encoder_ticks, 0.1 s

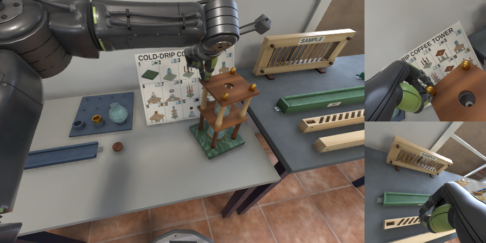R joints 89 64 -49 82 -118 98 -153, 522 -482 1093, -1 0 -100, 94 -35 -1, 0, tips 14 41 123, 18 52 125, 7 44 68, -10 41 61, -22 40 55. L joints 110 5 -97 86 67 -85 100, 545 -62 1012, 12 -9 -99, -96 -27 -9, 0, tips 15 -38 123, 27 -60 127, 5 -40 120, -10 -42 56, -22 -41 51. Torso joints 338. Base. Camera 101 -1 1303, 66 2 -75, 2 -100 0
3064,2774,1490,2980,706,3165,303,0,14,41,123,18,52,125,7,44,68,-10,41,61,-22,40,55,3301,2110,948,3026,2813,1081,3182,0,15,-38,123,27,-60,127,5,-40,120,-10,-42,56,-22,-41,51,338,0,0,2048

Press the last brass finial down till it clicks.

3064,2774,1490,2980,706,3165,303,0,15,44,122,18,50,125,7,44,69,-10,42,61,-21,40,55,3294,2111,944,3032,2805,1084,3189,0,21,-74,104,17,-29,112,4,-31,114,-11,-42,56,-21,-41,51,338,0,0,2048
